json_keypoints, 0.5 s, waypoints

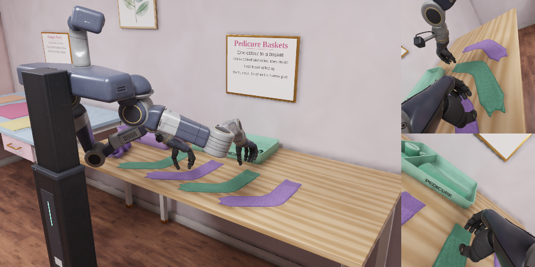R 609 -327 83, 6 4 -100, 100 -3 6, 34, tips 15 22 124, 21 72 126, 4 72 125, -12 72 121, -28 74 109. L 393 -146 86, 2 -7 -100, -67 74 -6, 33, tips 15 -23 124, 21 -71 126, 4 -71 126, -13 -72 122, -28 -74 109. Base. Camera -740 -1130 751, 75 58 -32, 61 -79 -2
{"right": {"points": [601.5, -331.7, 202.4, 581.5, -326.5, 81.1, 635.6, -328.3, 84.2], "thumb": [15.2, 22.3, 124.1], "index": [21.5, 71.7, 125.5], "middle": [3.9, 71.6, 125.4], "ring": [-12.1, 71.9, 121.3], "little": [-27.6, 73.9, 109.4]}, "left": {"points": [390.9, -138.1, 205.5, 375.2, -126.1, 84.2, 410.8, -165.8, 87.4], "thumb": [14.7, -23.0, 124.4], "index": [21.2, -71.4, 125.7], "middle": [4.3, -71.4, 125.5], "ring": [-12.6, -72.1, 121.7], "little": [-28.0, -74.1, 109.3]}, "base": [0.0, 0.0, 0.000]}

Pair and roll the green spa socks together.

{"right": {"points": [621.9, -341.7, 166.4, 602.2, -336.6, 45.0, 656.6, -338.5, 48.4], "thumb": [15.3, 22.0, 124.2], "middle": [3.9, 71.6, 125.5], "ring": [-12.1, 71.8, 121.3], "little": [-27.5, 73.7, 109.4]}, "left": {"points": [367.8, -185.8, 166.9, 354.0, -171.6, 45.6, 383.3, -216.5, 48.8], "thumb": [14.8, -22.5, 124.4], "index": [21.2, -71.7, 125.8], "middle": [4.3, -71.3, 125.6], "ring": [-12.6, -71.5, 121.7], "little": [-28.0, -74.0, 109.3]}}
